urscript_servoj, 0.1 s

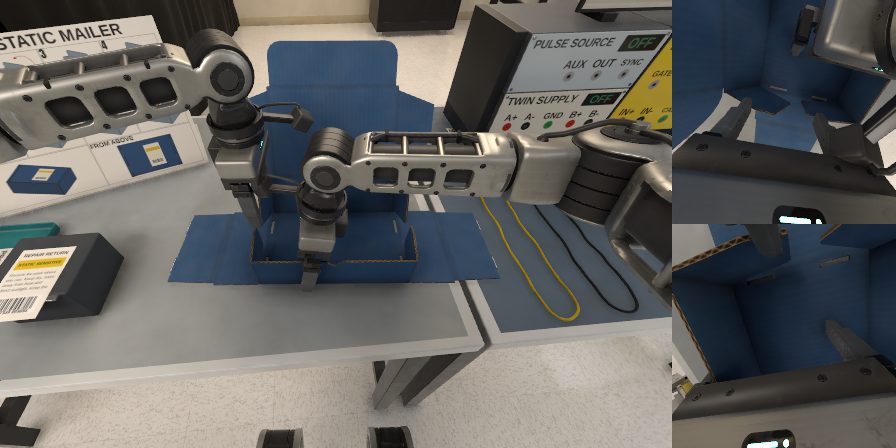R joints 76 15 -92 95 76 -74 -9, 402 41 15, 2 19 -98, 100 0 2, 110. L joints 85 33 -87 96 85 -90 -27, 462 120 95, 3 0 -100, -100 0 -3, 85. Torso joints 385. Base. Head -1 50. Camera 115 -2 434, 65 -1 -76, -2 -100 0
servoj([1.3233, 0.2573, -1.6083, 1.6519, 1.3348, -1.2973, -0.1644]) # right
rq_move(0) # right
servoj([1.4884, 0.5795, -1.5142, 1.6815, 1.4795, -1.5737, -0.4757]) # left
rq_move(57) # left
set_torso([0.385])
set_base([0.000, 0.000, 0.0000])
set_head([-0.0173, 0.8689])

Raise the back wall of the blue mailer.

servoj([1.3063, 0.2516, -1.6139, 1.6218, 1.3464, -1.2882, -0.1890]) # right
servoj([1.4655, 0.6032, -1.5194, 1.7453, 1.4827, -1.5732, -0.4345]) # left
rq_move(84) # left
set_torso([0.384])
set_base([0.000, 0.000, -0.0004])
set_head([-0.0183, 0.8681])
